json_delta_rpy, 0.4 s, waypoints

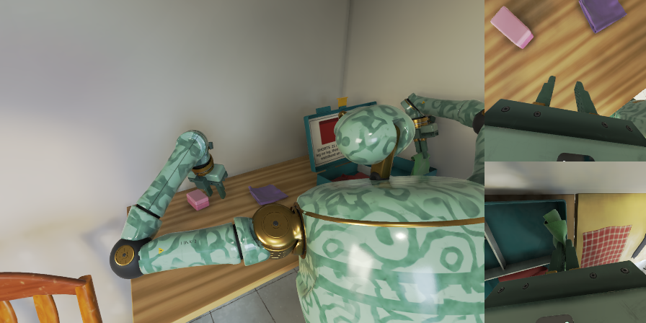R 602 -424 130, -31 -16 -94, -75 -56 34, 5. L 398 395 153, 34 -16 -93, -42 -91 0, 38. Base. Camera -260 296 544, 92 1 -40, -2 -100 -8

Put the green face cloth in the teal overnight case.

{"right": {"position": {"x": 59.8, "y": 28.4, "z": -68.4}, "rotation": {"roll": 0.8, "pitch": -1.6, "yaw": -0.1}, "grip": 0.00}, "left": {"position": {"x": 0.0, "y": 0.4, "z": -0.1}}, "base": {"forward": 0.0, "left": -0.1, "turn_left": 0.0}}
